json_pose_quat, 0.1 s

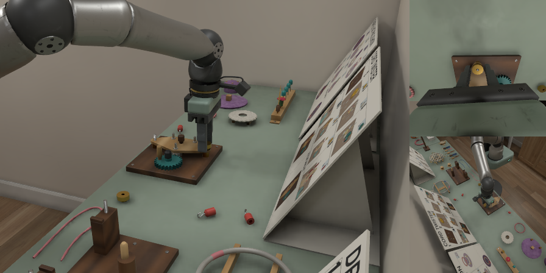R 479 -457 828, 0 0 -100, -100 -7 0, 33. Camera -370 -765 1260, 85 31 -42, 34 -94 0
{"arm": {"position": [0.479, -0.457, 0.828], "rotation": [0.000, -0.731, 0.682, -0.002], "gripper": 0.033}}

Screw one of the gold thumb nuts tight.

{"arm": {"position": [0.480, -0.457, 0.828], "rotation": [0.001, -0.874, 0.485, -0.001]}}
